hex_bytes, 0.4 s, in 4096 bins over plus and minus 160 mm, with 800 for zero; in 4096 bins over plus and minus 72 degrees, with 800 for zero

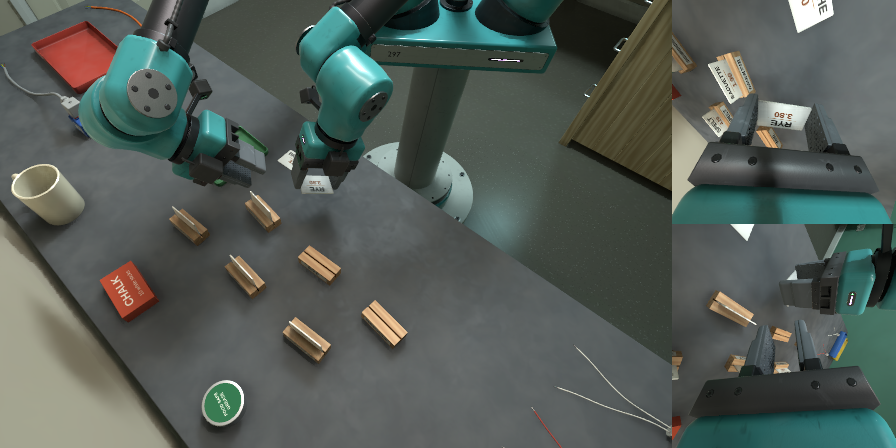R -134 471 401, 69 71 13, 70 -71 13, 28. L -35 538 440, -33 94 -6, 91 34 25, 59. Camera 1412, 0 84 54, 100 0 0

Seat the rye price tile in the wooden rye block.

8018008007FF7FB807B487C26F27C98DF7D1B36637
